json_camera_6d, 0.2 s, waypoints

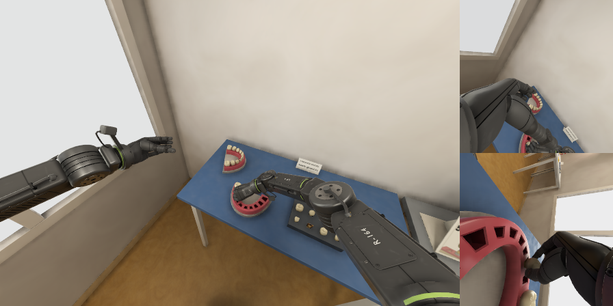R 34 205 779, -36 25 90, -82 37 -43, 10, tips 13 23 105, 13 53 106, 5 37 53, -8 36 47, -18 35 43. L -180 -25 488, 91 -2 41, 39 37 -84, 81, tips 13 10 103, 18 -89 104, 3 -89 105, -11 -90 102, -24 -88 86. Base. Camera 739, 0 -74 -67
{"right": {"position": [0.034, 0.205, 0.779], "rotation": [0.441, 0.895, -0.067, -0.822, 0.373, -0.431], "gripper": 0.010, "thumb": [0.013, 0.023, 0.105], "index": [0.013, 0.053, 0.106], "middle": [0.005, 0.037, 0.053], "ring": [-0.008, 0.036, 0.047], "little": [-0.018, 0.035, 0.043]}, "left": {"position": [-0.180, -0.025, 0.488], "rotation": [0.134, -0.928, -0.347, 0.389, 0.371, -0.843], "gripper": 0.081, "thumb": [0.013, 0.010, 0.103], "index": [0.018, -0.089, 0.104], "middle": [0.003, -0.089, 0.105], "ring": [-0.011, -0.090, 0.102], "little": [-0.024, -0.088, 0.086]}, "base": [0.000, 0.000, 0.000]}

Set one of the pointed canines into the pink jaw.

{"right": {"position": [0.033, 0.207, 0.782], "rotation": [0.441, 0.895, -0.066, -0.822, 0.373, -0.430], "gripper": 0.000, "thumb": [0.014, 0.034, 0.102], "index": [0.014, 0.043, 0.102], "middle": [0.005, 0.037, 0.053], "ring": [-0.008, 0.036, 0.047], "little": [-0.018, 0.034, 0.043]}, "left": {"position": [-0.180, -0.025, 0.489], "rotation": [0.134, -0.928, -0.347, 0.389, 0.371, -0.843], "gripper": 0.081, "thumb": [0.013, 0.010, 0.103], "index": [0.018, -0.089, 0.104], "middle": [0.003, -0.089, 0.105], "ring": [-0.011, -0.090, 0.102], "little": [-0.024, -0.088, 0.086]}, "base": [0.000, 0.000, 0.000]}
